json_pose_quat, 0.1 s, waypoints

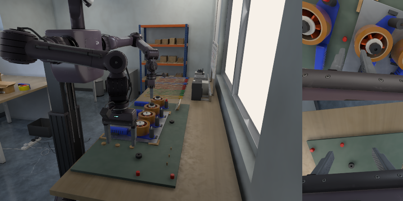R 440 -423 179, 0 0 -100, -100 0 0, 84. L 389 274 130, 0 0 -100, 20 -98 0, 33. Base. Camera 698 -1017 551, -22 92 -32, 97 23 -1
{"right": {"position": [0.440, -0.423, 0.179], "rotation": [0.001, 0.707, -0.707, 0.000], "gripper": 0.084}, "left": {"position": [0.389, 0.274, 0.130], "rotation": [0.002, 0.995, 0.100, 0.001], "gripper": 0.033}, "base": [0.000, 0.000, 0.000]}

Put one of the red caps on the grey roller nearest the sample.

{"right": {"position": [0.441, -0.423, 0.178], "rotation": [0.002, 0.707, -0.707, 0.002]}, "left": {"position": [0.385, 0.291, 0.119], "rotation": [0.001, 0.915, 0.404, 0.001]}, "base": [0.000, -0.001, 0.000]}
